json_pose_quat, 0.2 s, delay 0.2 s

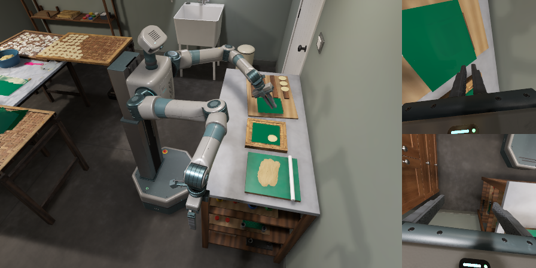R 495 -636 1049, 0 0 -100, 0 100 0, 128. L 769 253 944, 64 -6 -77, 77 -7 64, 14. Base. Camera 637 -1053 1971, -19 66 -72, 96 26 -1
{"right": {"position": [0.495, -0.636, 1.049], "rotation": [0.002, 0.000, -1.000, 0.000], "gripper": 0.128}, "left": {"position": [0.769, 0.253, 0.944], "rotation": [0.251, 0.693, 0.636, 0.228], "gripper": 0.014}, "base": [0.000, 0.000, 0.000]}

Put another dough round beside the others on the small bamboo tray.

{"right": {"position": [0.496, -0.636, 1.049], "rotation": [0.001, 0.000, -1.000, 0.000]}, "left": {"position": [0.783, 0.394, 0.941], "rotation": [0.232, 0.658, 0.677, 0.235]}}
